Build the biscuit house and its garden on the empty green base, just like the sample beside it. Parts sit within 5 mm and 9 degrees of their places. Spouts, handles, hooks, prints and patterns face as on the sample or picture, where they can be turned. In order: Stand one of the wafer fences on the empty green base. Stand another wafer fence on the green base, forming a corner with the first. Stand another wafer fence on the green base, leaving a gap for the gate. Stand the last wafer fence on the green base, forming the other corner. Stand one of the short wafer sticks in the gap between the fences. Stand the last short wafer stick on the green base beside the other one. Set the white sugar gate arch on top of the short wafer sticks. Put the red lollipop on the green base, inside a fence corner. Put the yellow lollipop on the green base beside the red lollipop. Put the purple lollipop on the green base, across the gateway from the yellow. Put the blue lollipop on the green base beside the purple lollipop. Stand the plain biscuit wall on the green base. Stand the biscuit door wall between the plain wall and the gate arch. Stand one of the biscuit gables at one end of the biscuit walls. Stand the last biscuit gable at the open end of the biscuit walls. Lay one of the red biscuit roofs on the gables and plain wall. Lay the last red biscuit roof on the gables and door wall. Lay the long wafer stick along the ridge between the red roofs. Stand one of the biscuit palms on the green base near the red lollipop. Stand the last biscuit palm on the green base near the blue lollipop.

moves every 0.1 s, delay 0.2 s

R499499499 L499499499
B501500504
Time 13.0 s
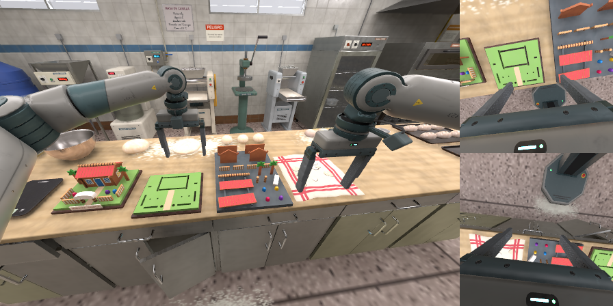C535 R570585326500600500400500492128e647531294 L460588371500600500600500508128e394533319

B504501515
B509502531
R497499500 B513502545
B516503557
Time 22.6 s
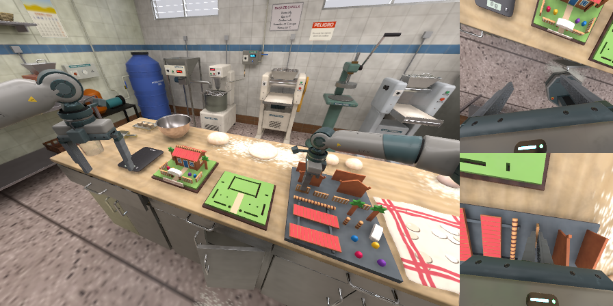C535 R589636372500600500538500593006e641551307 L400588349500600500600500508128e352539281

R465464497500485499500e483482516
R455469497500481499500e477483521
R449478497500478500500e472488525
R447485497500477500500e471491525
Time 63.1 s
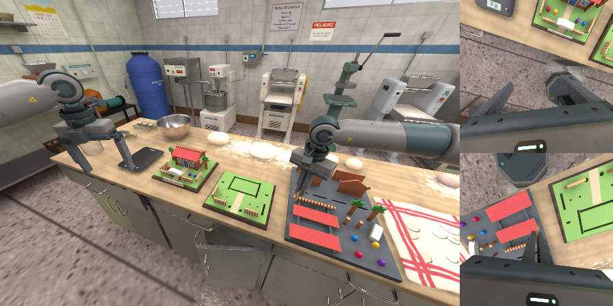C535 R568618348501600499434501575006e642543306 L400588349500600500600500508128e352539282

R447522497500477501500e457506536
R453522497501480501500
R461520497501483501500
R474518497500489501500
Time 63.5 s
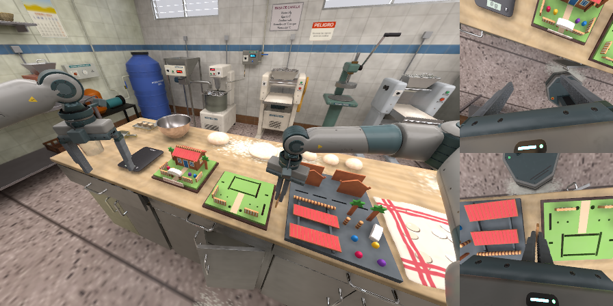C535 R549626347500600499415501553006e628545319 L400588349500600500600500508128e352539281

R485514499500493500500
R494509499
hold
hold
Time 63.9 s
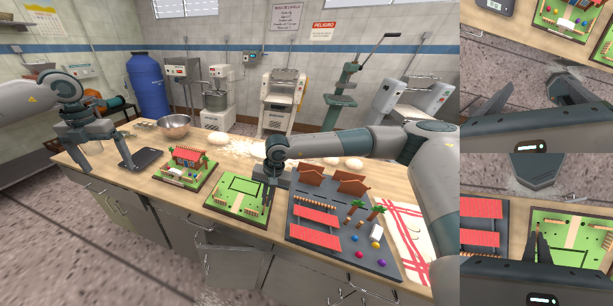C535 R539633346500600499408500539006e620549326 L400588349500600500600500508128e352539281

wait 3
R502500499
hold
R502500499
hold
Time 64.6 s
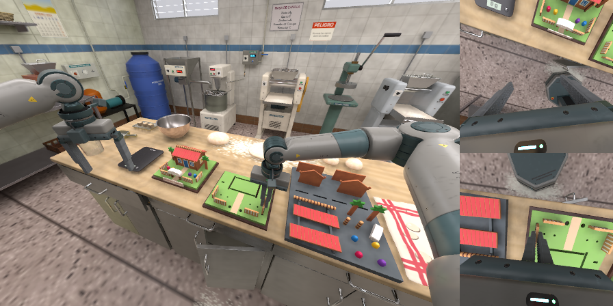C535 R538634347500600499408501538006e619549326 L400588349500600500600500508128e352539281

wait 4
R501500499
R501502499501500501500
R500504499
R500505499
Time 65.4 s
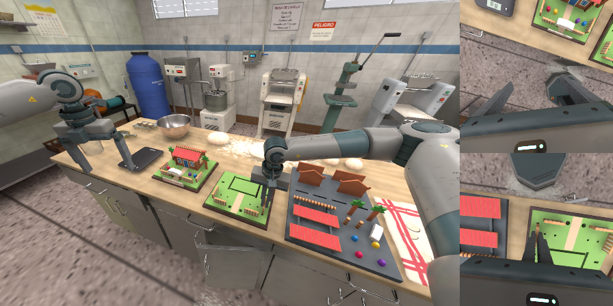C535 R538634347500600500408501538006e619549326 L400588349500600500600500508128e352539281

R500506498
R501506499
R501506499
R501505499
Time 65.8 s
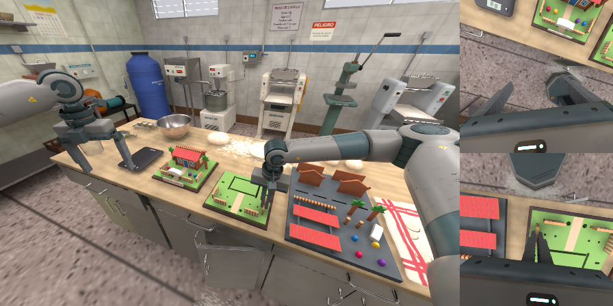C535 R538636347500600500408500538006e619551326 L400588349500600500600500508128e352539281

R500505499
R500505499
R500504499
hold
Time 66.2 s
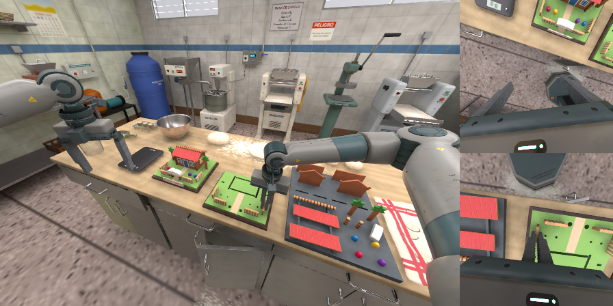C535 R538638347500600500408500538006e619552326 L400588349500600500600500508128e352539281

hold
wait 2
R501500499500500500511
hold
R501500499
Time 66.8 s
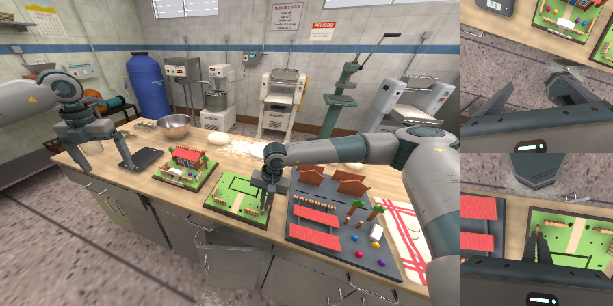C535 R538639347500600500408500538006e619553326 L400588349500600500600500508128e352539281

hold
hold
hold
hold
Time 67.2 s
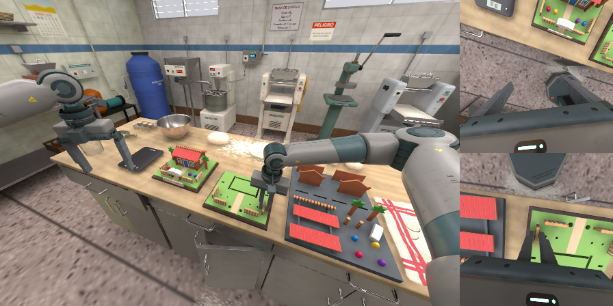C535 R538639347500600500408500538017e619553326 L400588349500600500600500508128e352539281

hold
hold
hold
hold
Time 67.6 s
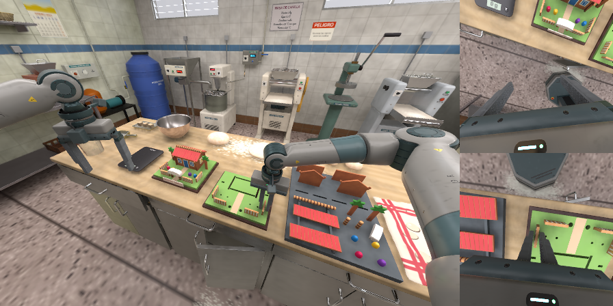C535 R538639347500600500408500538017e619553326 L400588349500600500600500508128e352539281

hold
hold
R500493499
R501485499
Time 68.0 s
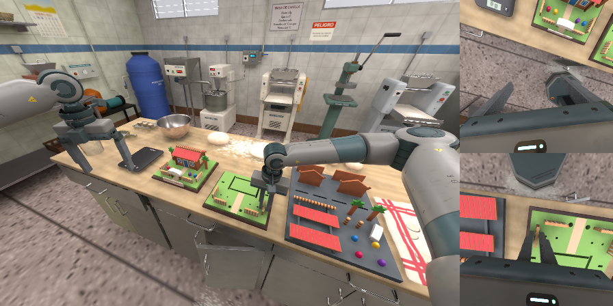C535 R538639347500600500408500538017e619553326 L400588349500600500600500508128e352539281

R502473499500501500500
R504463498500502500500
R509457497500505500500e509475492
R516456496500509500500
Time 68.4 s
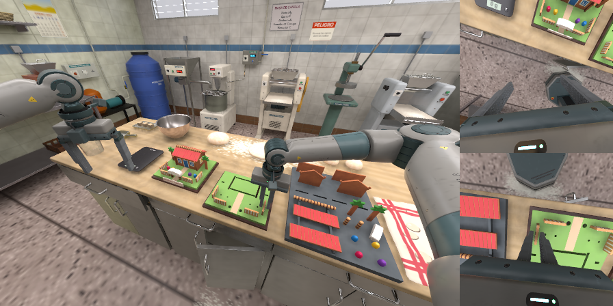C535 R539635346500600500408500538017e620551326 L400588349500600500600500508128e352539281

R525464494500514500500
R532474493500518500500
R537486492500521500500
R540495492499523500512
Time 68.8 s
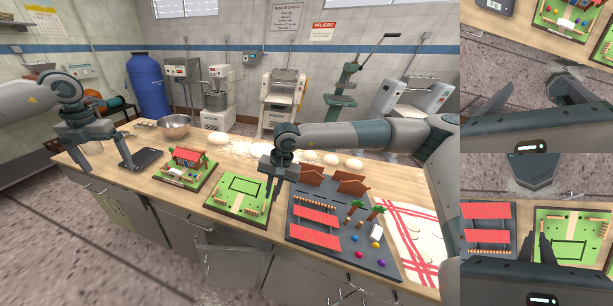C535 R544620345500600500413499549017e624543322 L400588349500600500600500508128e352539281

R541501491499524500500
R541504491499524500500
R541505491500524500500e528505471
R541505491500523500500e527505470
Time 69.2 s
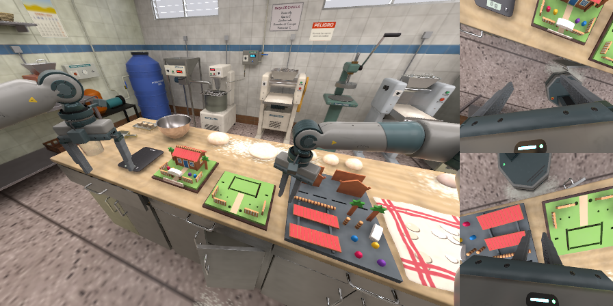C535 R557619343499600500429500570029e635543313 L400588349500600500600500508128e352539281

R541505491500523499500e526506470
R541506491500523499500e524507470
R540505491500524499500
R540505491500524500500
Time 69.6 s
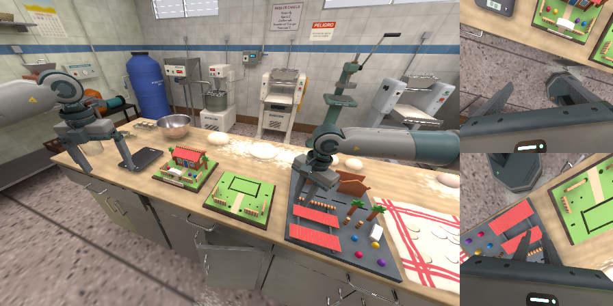C535 R571621340499600500451500587029e645545302 L400588349500600500600500508128e352539282

R540505491500524500500
R541505491500523500500
R541505491500523499500
R540505491500523499500
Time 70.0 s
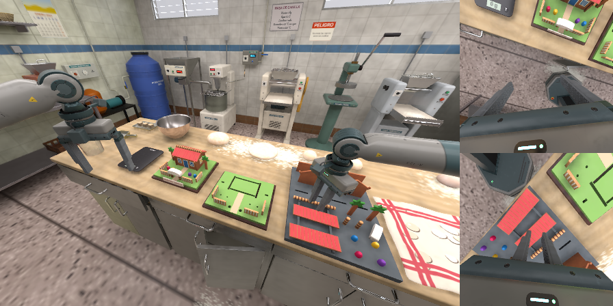C535 R585623337499600500477500597029e654548290 L400588349500600500600500508128e352539282

R540505491500524499500
R540505491500524500500
R540506491500523500500
R538507491500522500500
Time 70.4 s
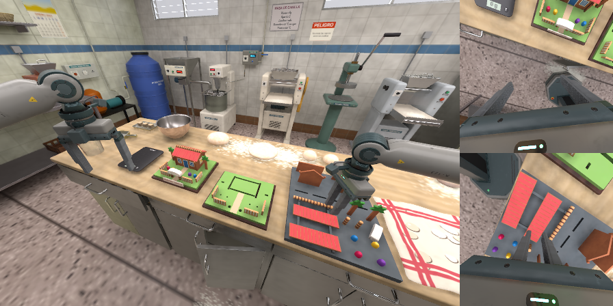C535 R598625335500600500505500600029e660551278 L400588349500600500600500508128e352539282

R533508492500519499500
R527509494500516499500
R519510496500511499500
R512510497500507500500
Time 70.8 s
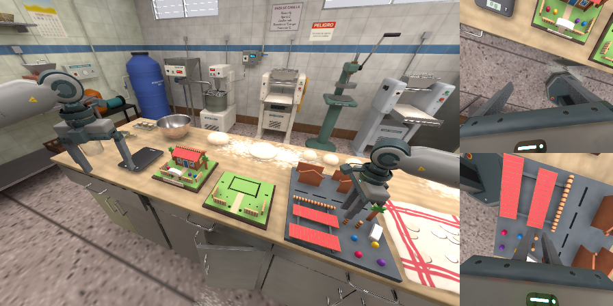C535 R611627332500600500530500596029e664554267 L400588349500600500600500508128e352539282

R506507498500504500500
hold
hold
hold
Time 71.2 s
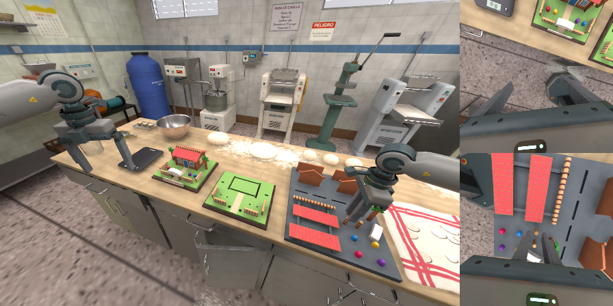C535 R615631331500600500538500593029e665555263 L400588349500600500600500508128e352539282

hold
hold
R499499499
R498499499
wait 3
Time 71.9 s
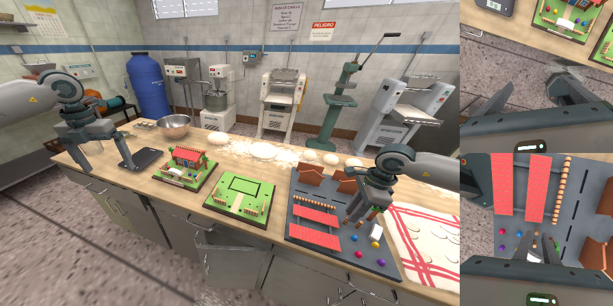C535 R615631331500600500538500593029e665555263 L400588349500600500600500508128e352539282

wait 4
R500503499
R500508499
R500514499
R500518499
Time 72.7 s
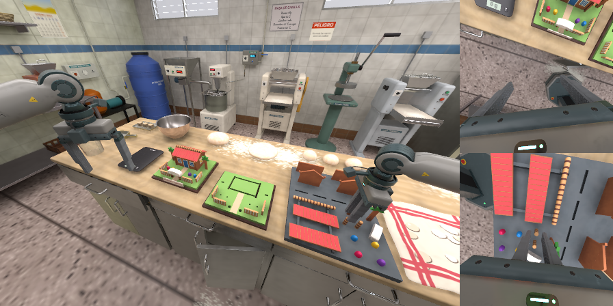C535 R615631332500600500538500593029e665555263 L400588349500600500600500508128e352539282

R500516499
R500512499
hold
R500502499
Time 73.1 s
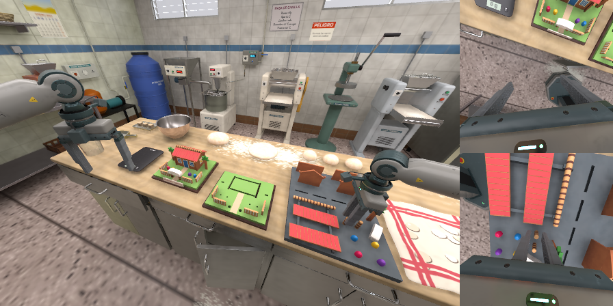C535 R615637331500600499538501593029e665556264 L400588349500600500600500508128e352539282

hold
R500499499500500500480
hold
hold
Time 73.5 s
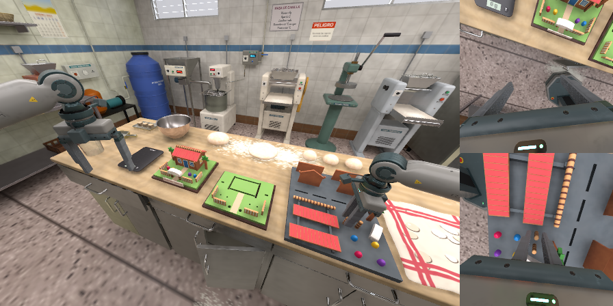C535 R615638331500600500538500593029e665557264 L400588349500600500600500508128e352539282

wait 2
R499499499500500500497
R500499499500500500497
R500499499500500500497
R500499499501500500497
R499499499501500500497
R499499498500500500497
R500499498500500500497
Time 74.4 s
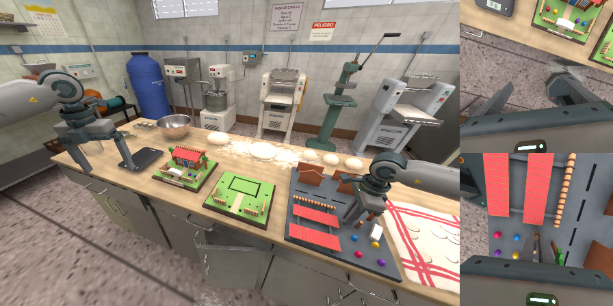C535 R615638332500600500538501593011e665557264 L400588349500600500600500508128e352539282

R500498499500500500497
R500494499
R499488499
R498478499
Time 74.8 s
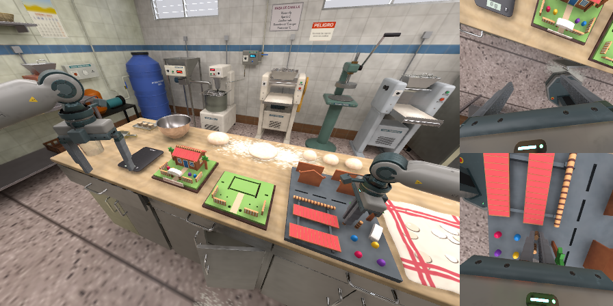C535 R615638331500600500538500593011e665557264 L400588349500600500600500508128e352539282

R496469500
R488461501e497488510 Le501501502
R477457503
R461460505
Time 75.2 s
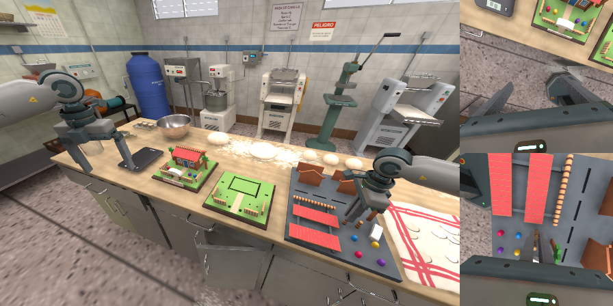C535 R614632331500600500538500593011e665556263 L400588349500600500600500508128e352539282

R448468507
R438478509
R433486510e472482559
R431493510e467482561
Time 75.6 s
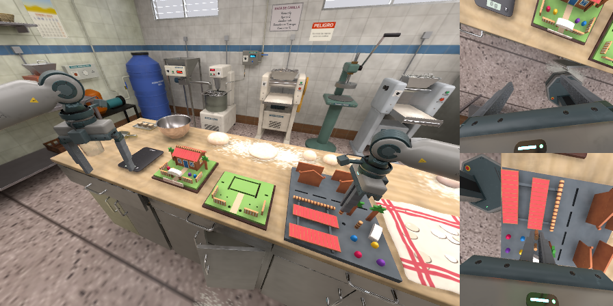C535 R606621333500600500538500593011e662551272 L400588349500600500600500508128e352540282

R431498510e462483561
R431500509
R431501509
R430501509
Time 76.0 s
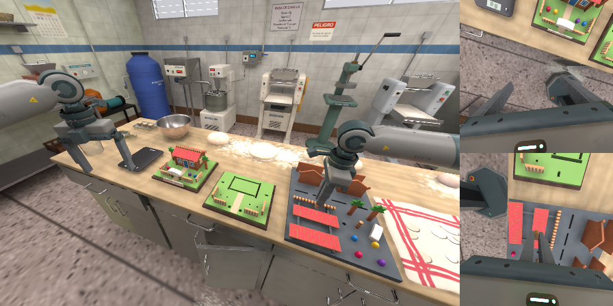C535 R581616337500600500538500592011e652545291 L400588349500600500600500508128e352540282

R430501510e445491555
R431502510e443491551
R431501510
R431502510
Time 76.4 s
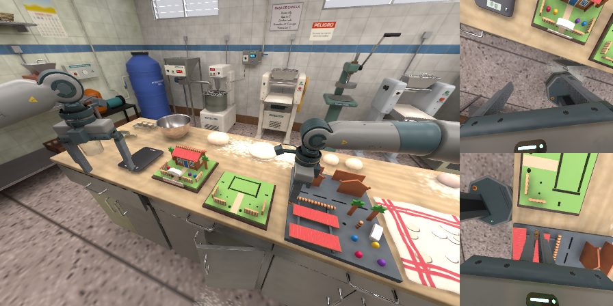C535 R557617341500600500538500593011e636541311 L400588349500600500600500508128e352540282

R431502510
R432504510
R433507510e436502531
R435513509e437505527
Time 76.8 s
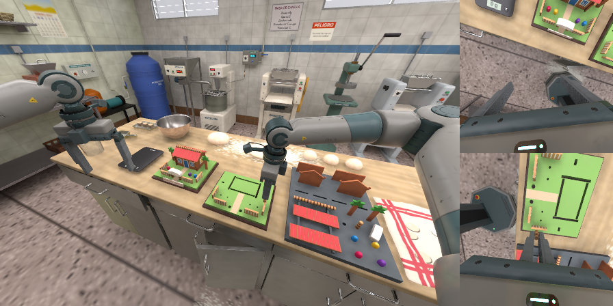C535 R534618345500600500538500593011e616539326 L400588349500600500600500508128e352540281

R440518509
R452525506
R466528505
R482526502
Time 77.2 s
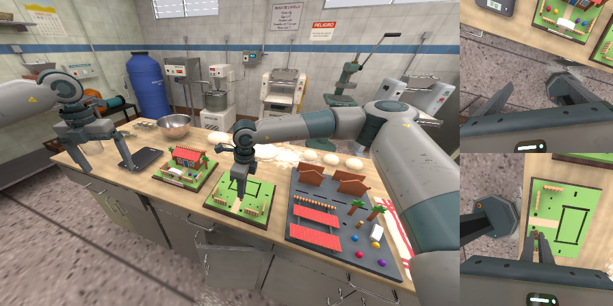C535 R512621349500600499538500592011e595540336 L400588349500600500600500508128e352540281

R492519501
R499511500
hold
hold
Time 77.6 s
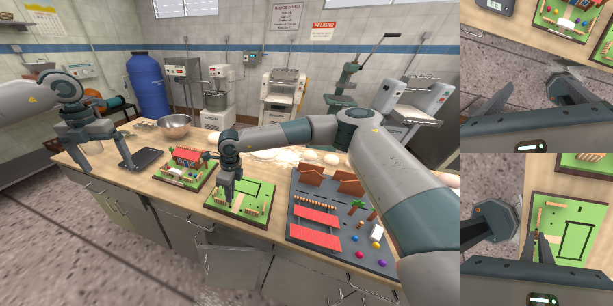C535 R503630350500600500538500593011e586546340 L401588349500600500600500508128e352540281

hold
hold
hold
R502499499
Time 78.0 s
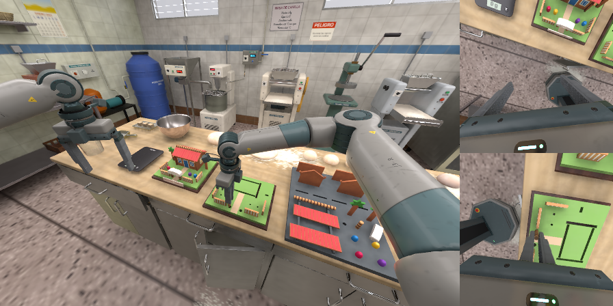C535 R502632350500600500538500593011e585547340 L400588349500600500600500508128e352540281

R503499499
hold
hold
hold
hold
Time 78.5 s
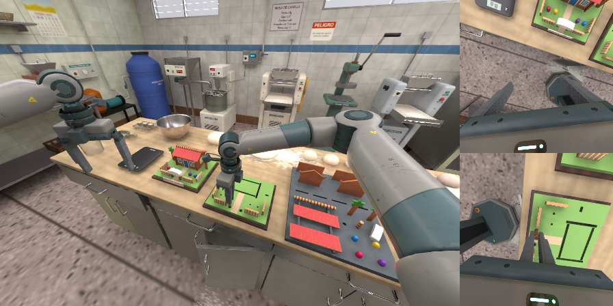C535 R503632350500600500538500593011e586547340 L400588349500600500600500508128e352540281

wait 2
R501500499
R501502499
R501504499
R501505499
R501505499
R501506498
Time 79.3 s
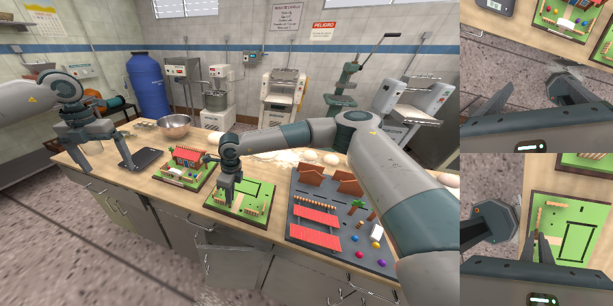C535 R503633350500600500538500593011e586547340 L400588349500600500600500508128e352540281

R501506498
R502506498
R502505499
R501505500
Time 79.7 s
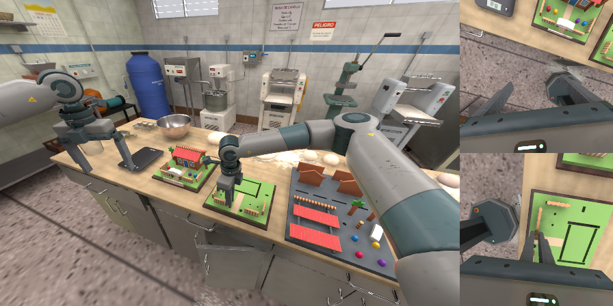C535 R503635350500600500538500593011e586549340 L400588349500600500600500508128e352540281

R501504500
hold
hold
hold
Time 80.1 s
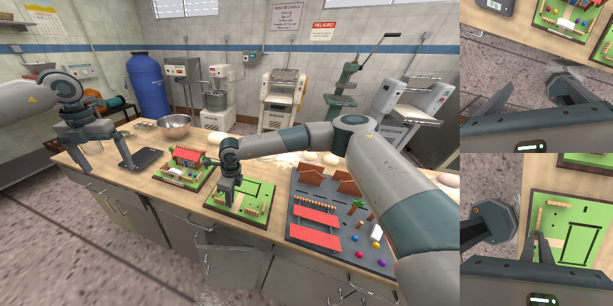C535 R503637350500600500538500593011e586550340 L400588349500600500600500508128e352540281

R501500499500500500510
hold
hold
hold
hold
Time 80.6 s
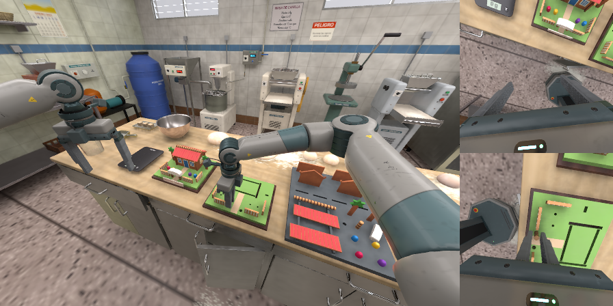C535 R503637350500600500538500593021e585550340 L400588349500600500600500508128e352540281

hold
R501492499
R502485499
R504475498
R509469497
R522466495e522477492
R537467493
